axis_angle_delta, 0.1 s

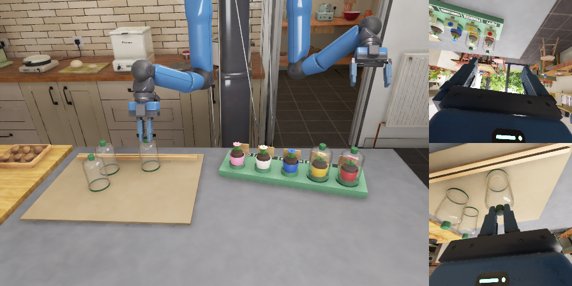R 329 -476 1020, 34 -12 -93, 34 94 0, 18. L 461 284 1161, 64 -37 -67, 50 87 0, 94. Base. Camera 1232 -469 1487, -84 22 -50, 27 96 -4

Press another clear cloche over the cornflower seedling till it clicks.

right position: 0.0 0.0 0.5; rotation: -0.61 0.61 -0.51 0.1; gripper: 0.8
left position: 0.1 -0.1 0.0
base: 0.0 0.0 0.0
